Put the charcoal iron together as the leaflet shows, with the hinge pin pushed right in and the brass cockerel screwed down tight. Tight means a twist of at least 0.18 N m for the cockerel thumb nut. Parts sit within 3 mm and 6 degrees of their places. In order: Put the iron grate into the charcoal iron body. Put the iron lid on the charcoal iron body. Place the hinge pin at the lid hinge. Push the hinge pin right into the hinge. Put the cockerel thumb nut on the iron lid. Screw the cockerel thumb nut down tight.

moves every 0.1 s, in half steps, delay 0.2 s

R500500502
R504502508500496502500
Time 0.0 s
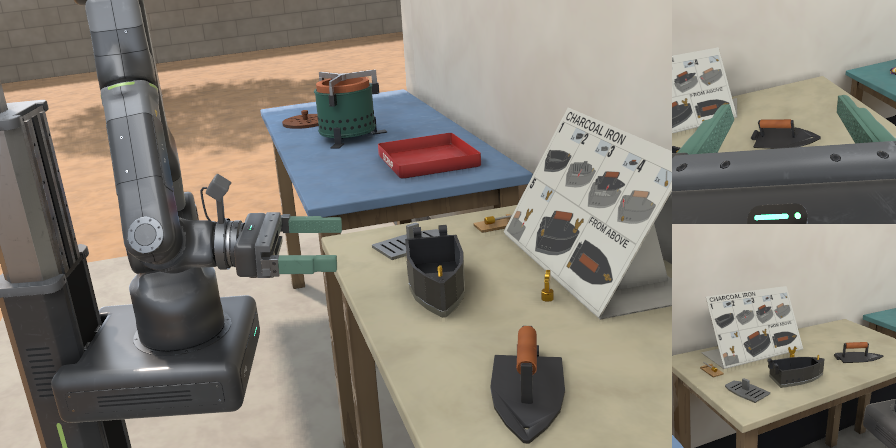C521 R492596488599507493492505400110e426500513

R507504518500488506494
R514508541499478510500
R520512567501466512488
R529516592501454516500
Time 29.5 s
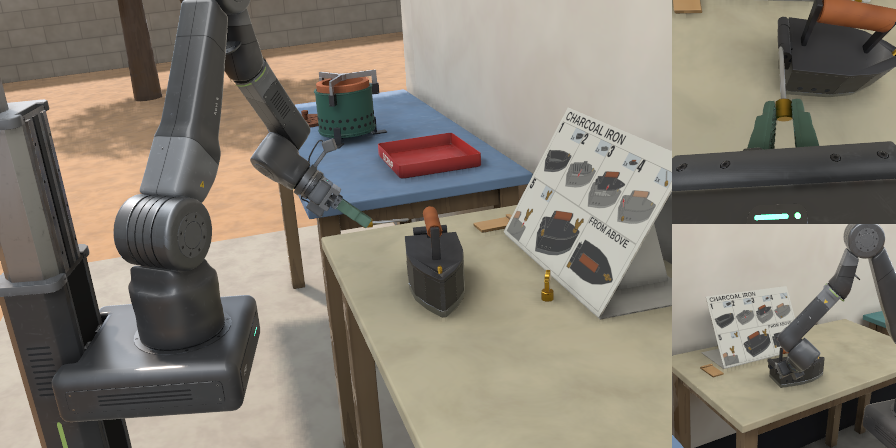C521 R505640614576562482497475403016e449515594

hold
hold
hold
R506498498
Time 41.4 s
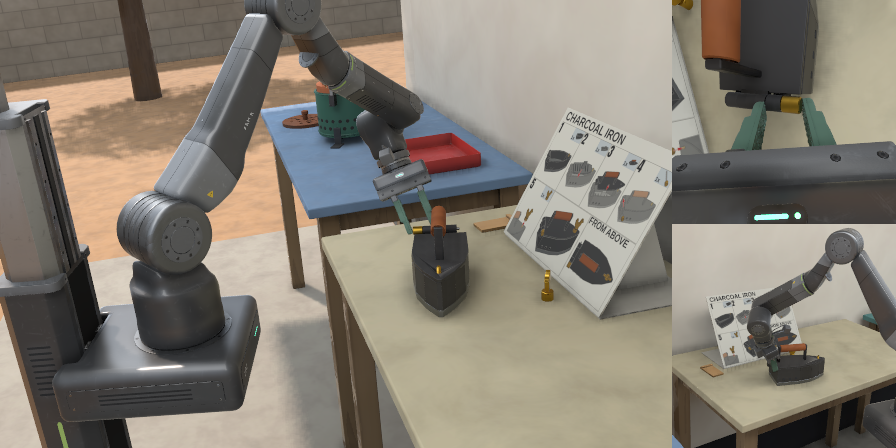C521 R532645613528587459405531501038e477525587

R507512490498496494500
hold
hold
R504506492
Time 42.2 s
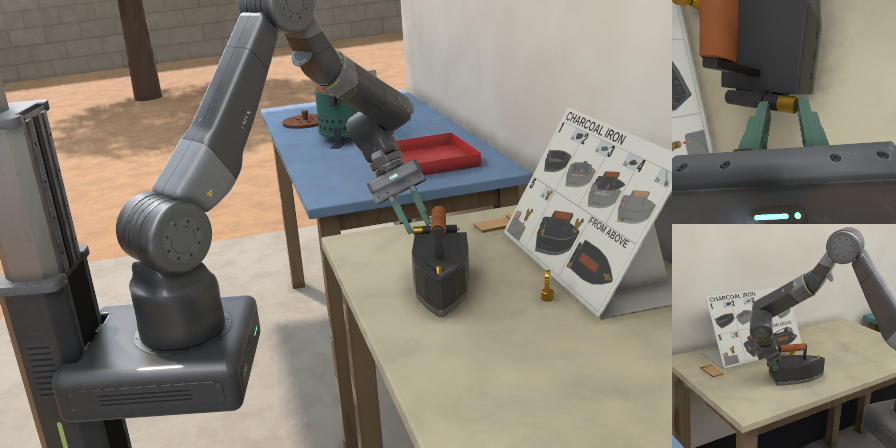C521 R531644614534584459407537498028e474524588

R506428494507500490507
R521414483509496484500
R536408470507488478507
R544420464500468470500
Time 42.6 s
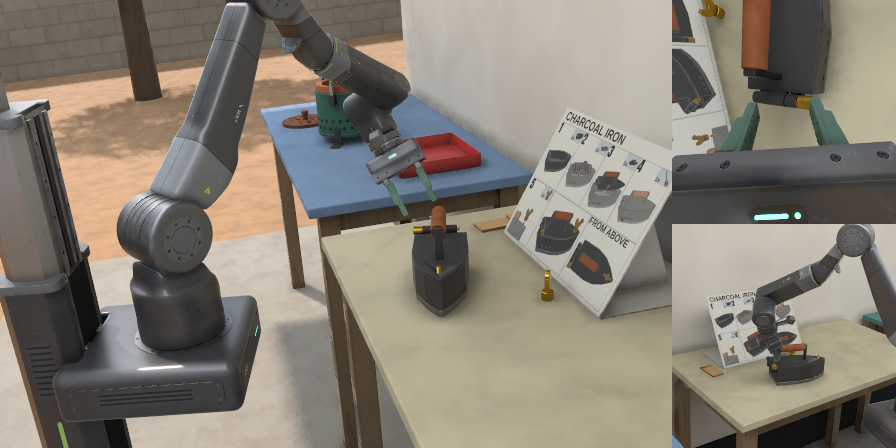C521 R533631613539584462409542499053e469518582

R548436465492448465507
R548450467484438467500
R548460467480436469506
R546468469477436475500
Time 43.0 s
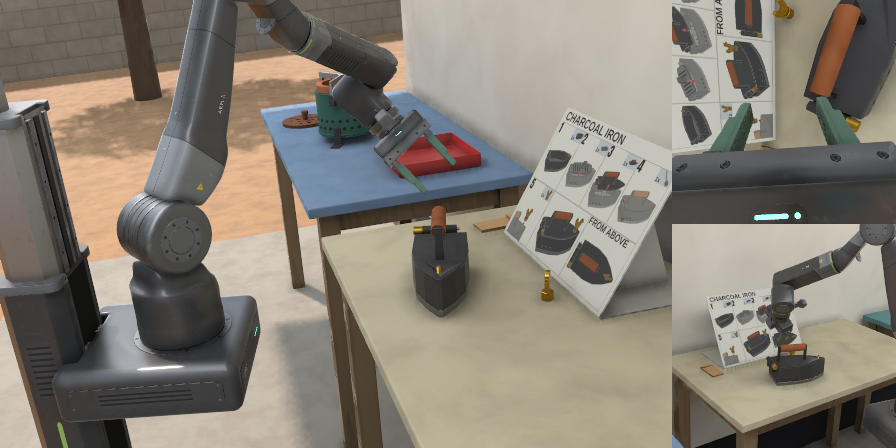C521 R543614606566571476425560473067e459508571

R544474466475436479507
R544480466473434480500
R542486466471436484500
R540492466469436488500
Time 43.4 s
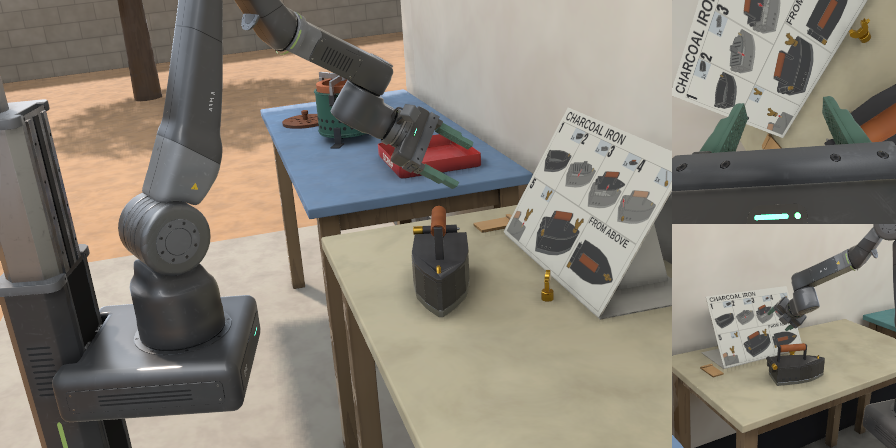C521 R554608599583555503461563433080e454504562

R536494468468438492500
R528498474474452495500
R519500481480466499500
R515502485482472499500
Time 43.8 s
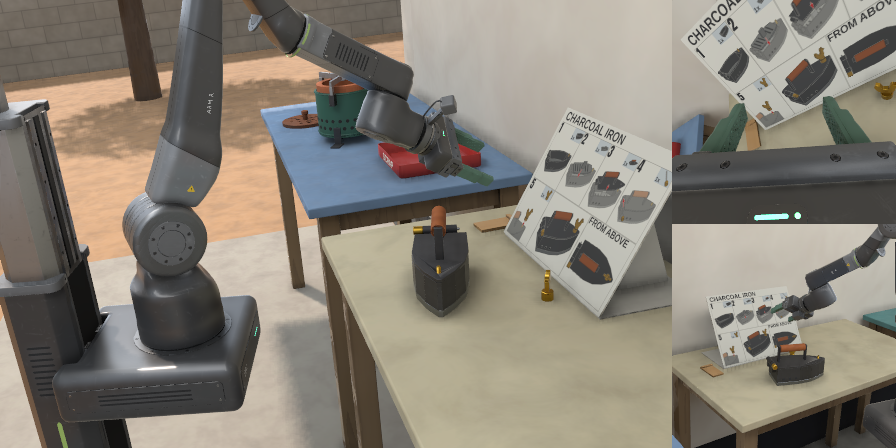C521 R563606591580553530503545411080e457504555

R515502485480472499500
R519506477474462501500
R526510471466450502500
R528516466460444506500
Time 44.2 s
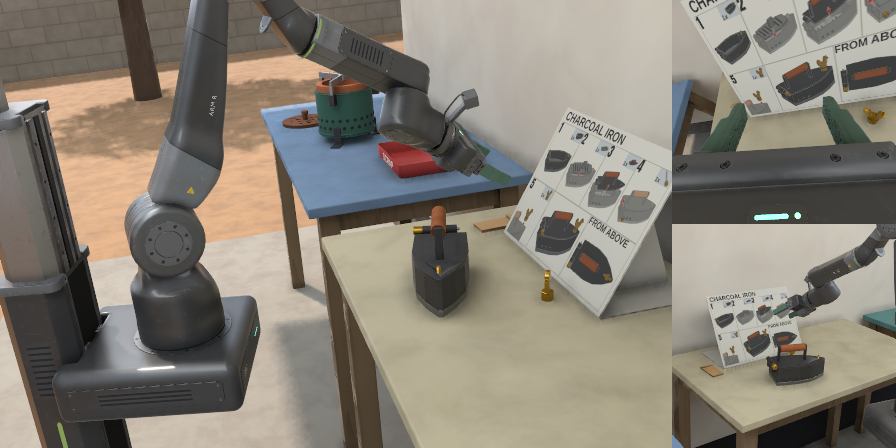C521 R566607588571558540526531409080e460505553

R528522464456444507500
R526526461453444511500
R524530463453446513500
R522534461451450515500
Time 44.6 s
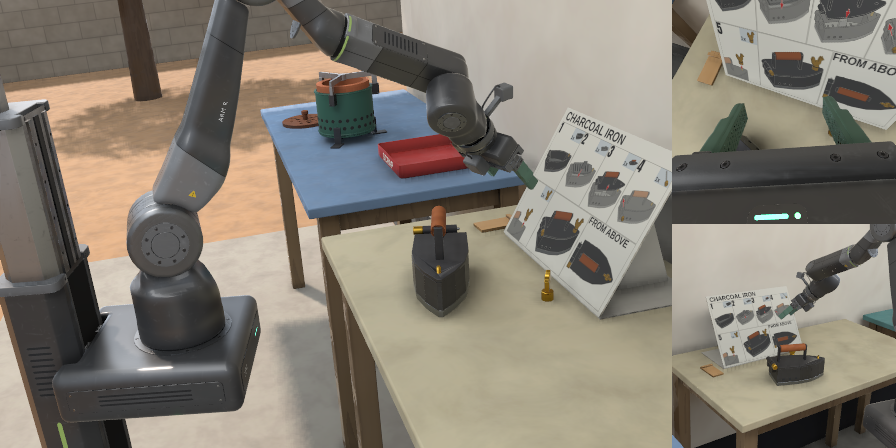C521 R573612580549575545562506422080e469508551

R522538459451452519500
R520546459449456523500
R520556457446458525500
R518564463457468524500
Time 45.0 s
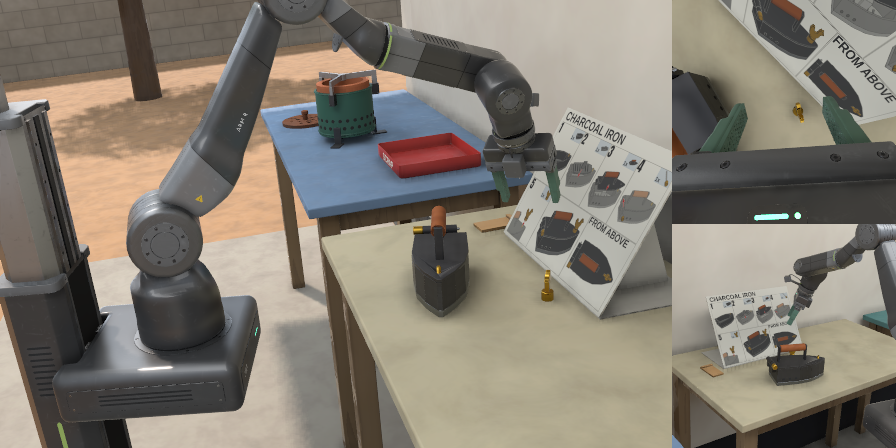C521 R579620571522594527588493452080e483517553

R516570471471482518500
R509562480485492513500
R503550490494498508500
R498534496498502504500
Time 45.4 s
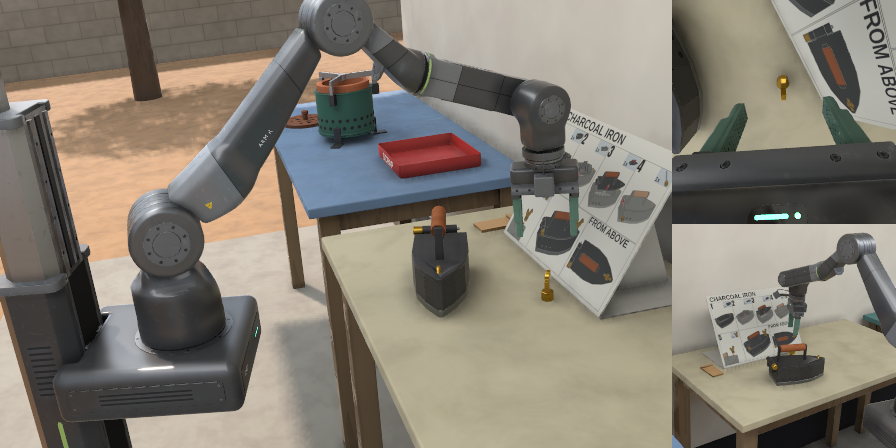C521 R583635564503600502596498473080e498531559

R498518500
R498506498500500500500
hold
hold
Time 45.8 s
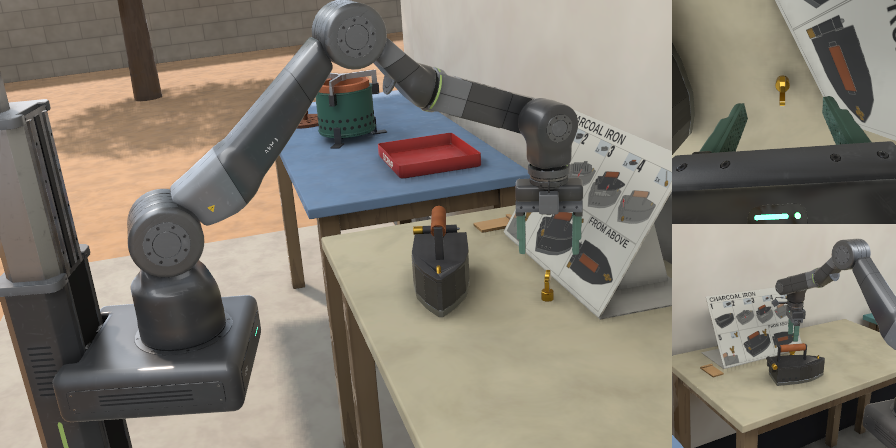C521 R583641563500600500596500473080e502537560

R498508500500502500467
R496520500500504500460
R494538498500506500460
R494550498500508500460
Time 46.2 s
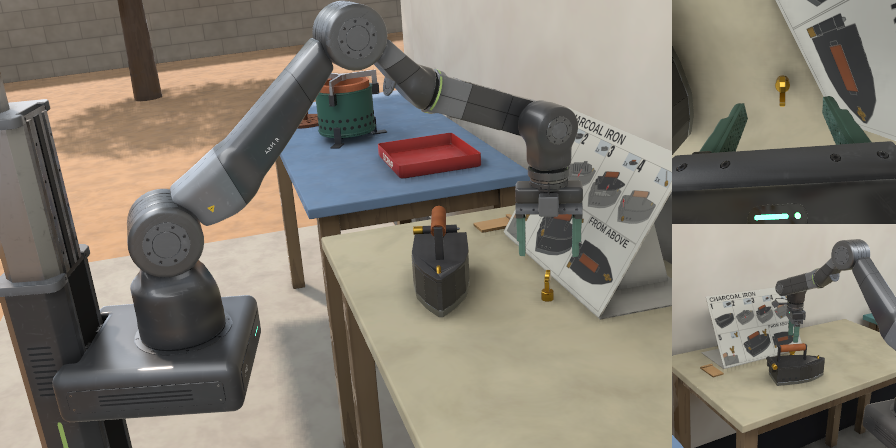C521 R583643563500600500596500472080e503537560

R496548498500508500480
R498538500
R498532500502502498500
R498528500
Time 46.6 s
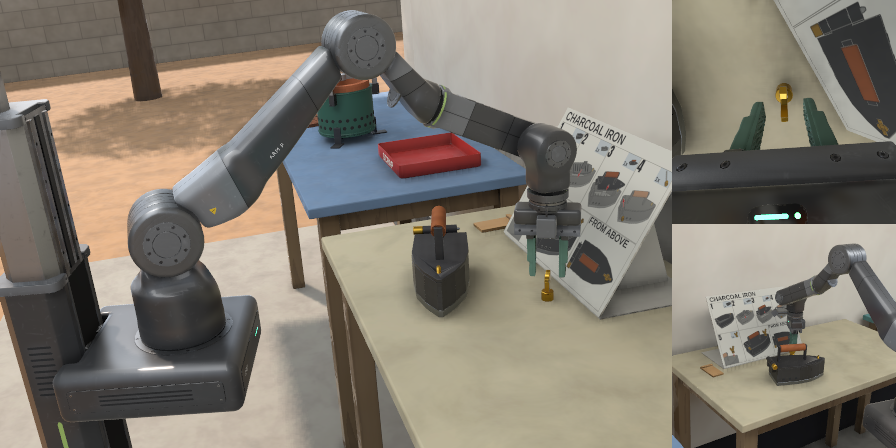C521 R582653563499600500594501467040e506541561

R498518498500500500500
R498510498500500500466
hold
hold
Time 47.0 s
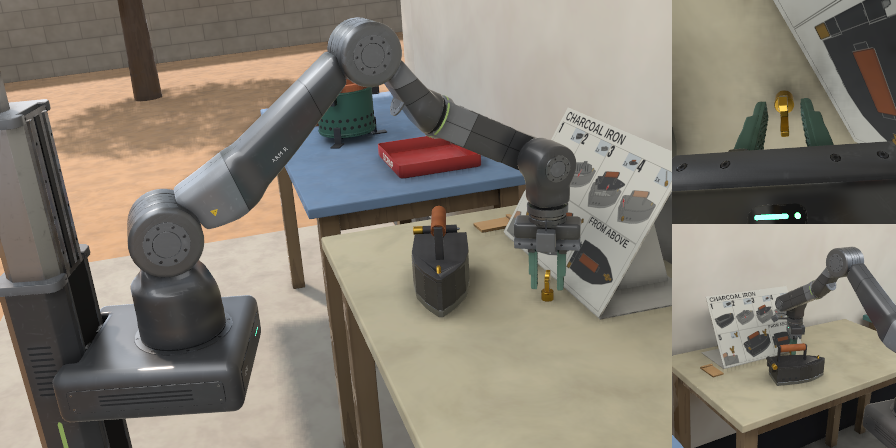C521 R582659563500600500594500467034e508544561

hold
R498488500
R498472500
R494446500500498500500
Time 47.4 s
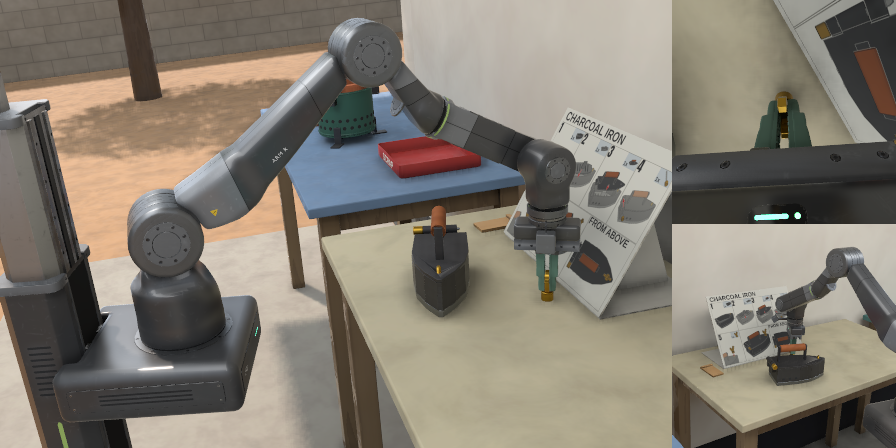C521 R582659563500600500594500467007e508544561

R486426497500494500500
R466410496500488500500
R440404493500482502500
R418412491500478500500
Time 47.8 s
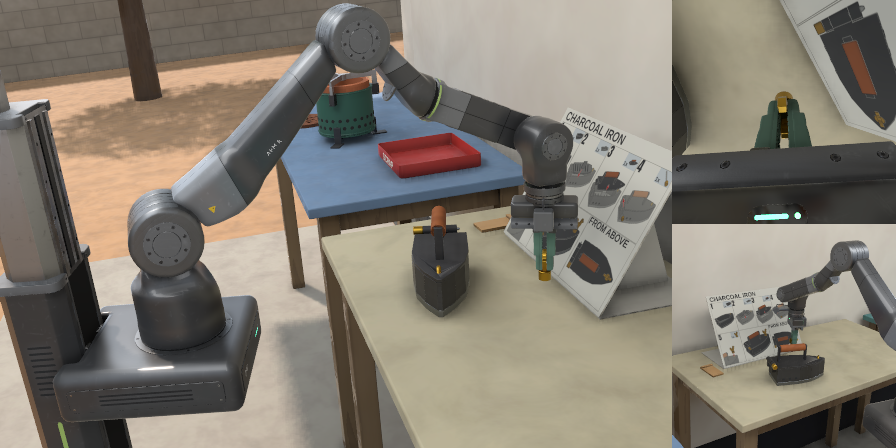C521 R581649563500600500595500469007e504538560

R402430490500476500500
R392448490500476502500
R388464492500474502500
R394484494500474502500
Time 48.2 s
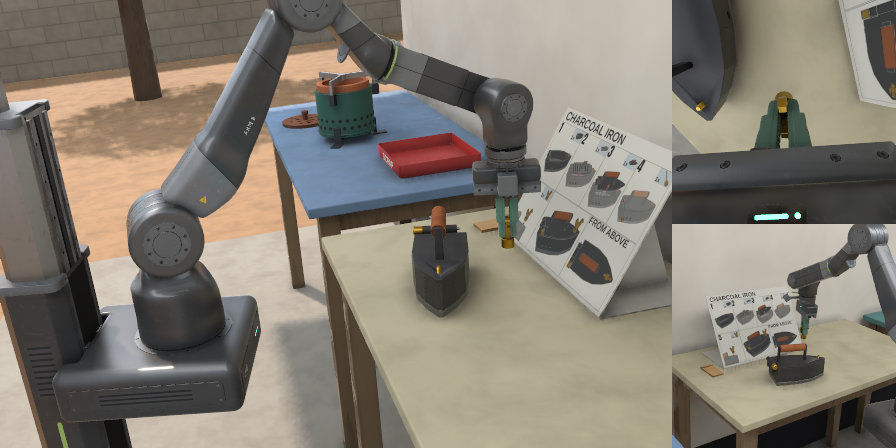C521 R562629561500600500599500487007e487521557

R406500497500478502500
R430516500500482502500
R452522501500486500500
R474520503500492500500
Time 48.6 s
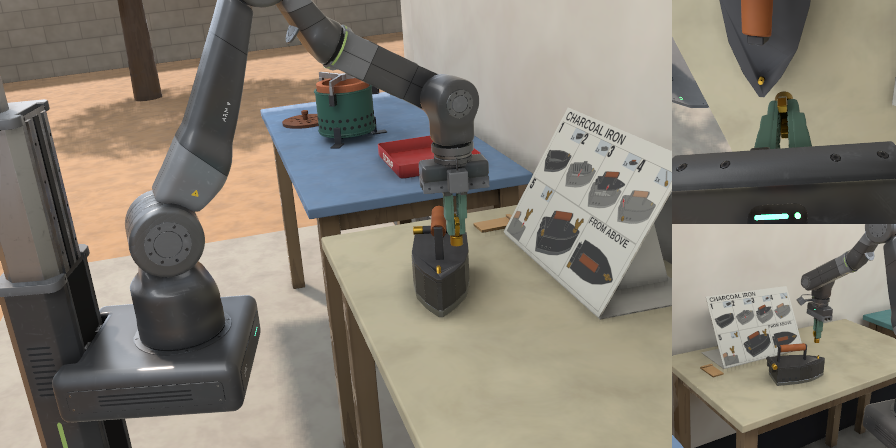C521 R540627560499600500600501505007e470509555

R488512501
hold
R498500500
hold
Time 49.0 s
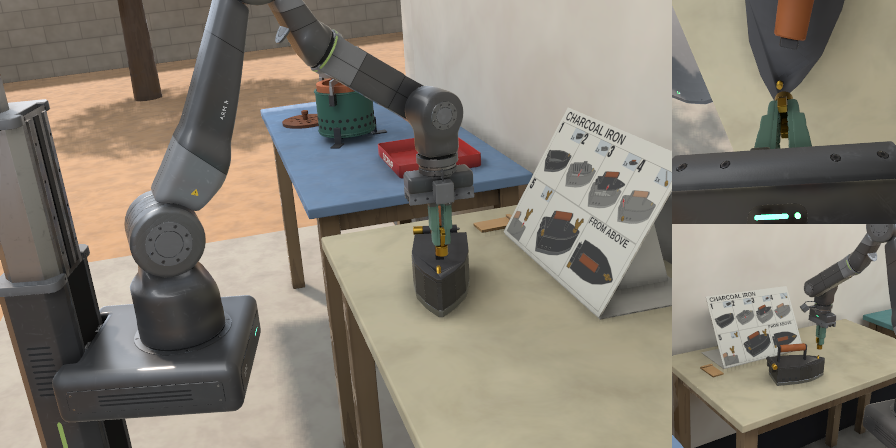C521 R535630561499600500600501510007e468509555

hold
R494506504
R490516507
R490520507
R494522504
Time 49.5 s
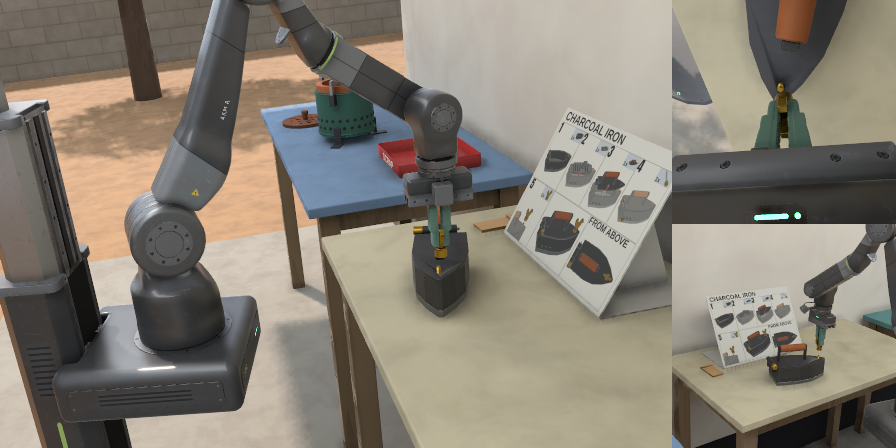C521 R535631561499600500600501510007e468509556

R496518500
R498514500
R498510500
R498510498
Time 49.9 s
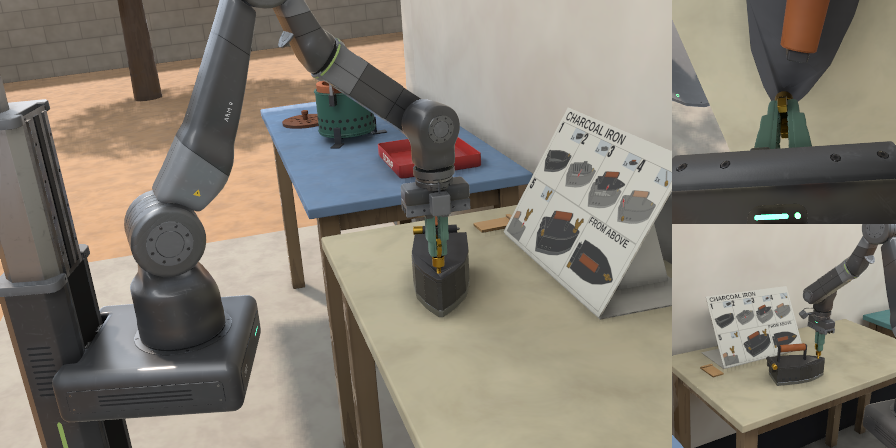C521 R534637562499600500600501510007e471510557

R498508498
R498506500
R498504500
hold
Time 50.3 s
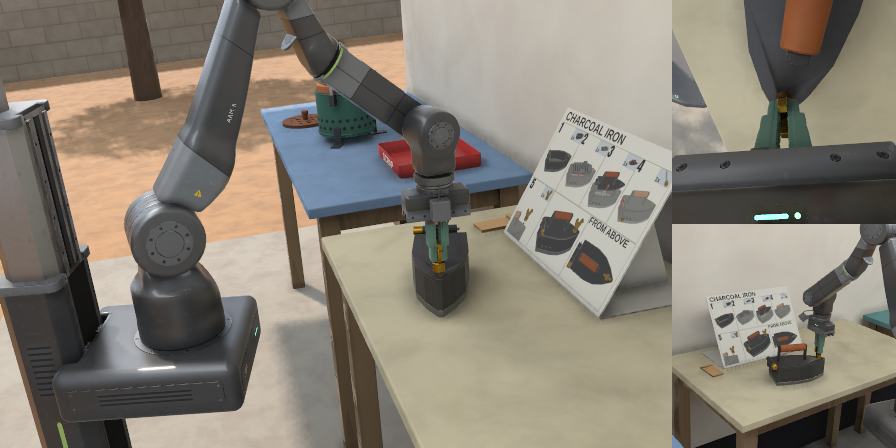C521 R534639562499600500600501510007e472511558

hold
R498500500500532500500
R498500500500568500500
R500498500500586500500
R500498500500594500500
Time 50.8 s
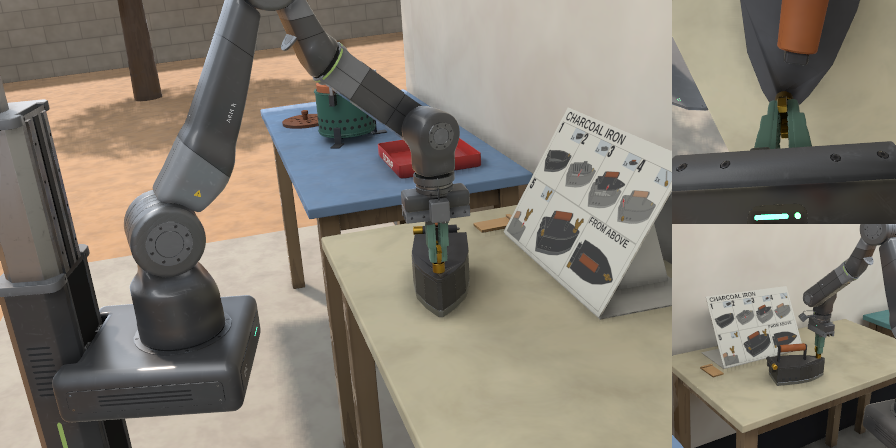C521 R534639562500600500600500500007e472511558

R500498498500598500500
R498498498500592500500
R498498498500558500500
hold
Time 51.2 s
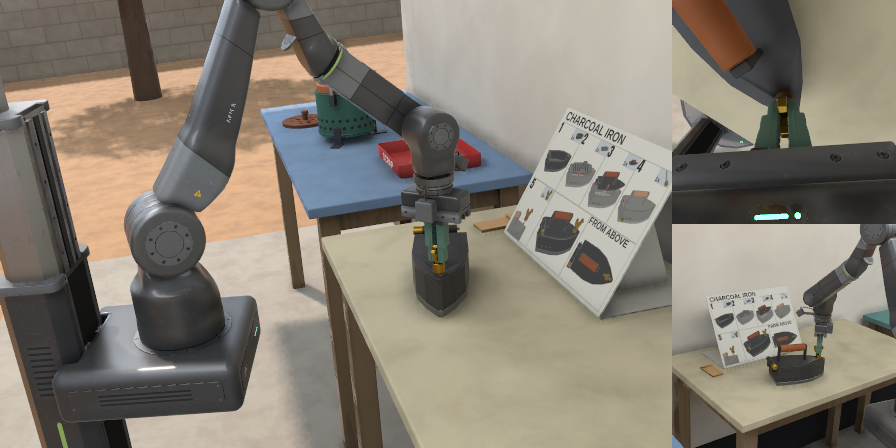C521 R534639562500600501576501435007e472511558

hold
R498498498500500500500
R498500498500500500540
R498500498500500500540
R498500498500498500540
R498500498500496500540
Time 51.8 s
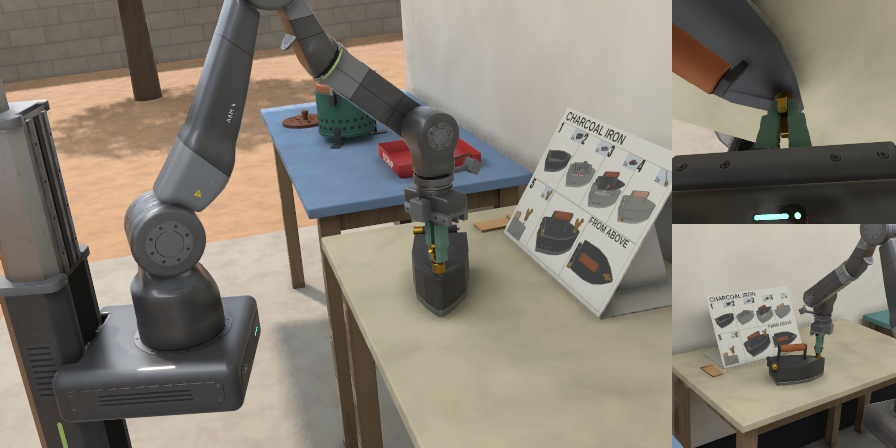C521 R534639562500600501557501418007e472511558

R498500498500488500540
R500498500500448500526
R498498500500406500500
R498498500500388500500
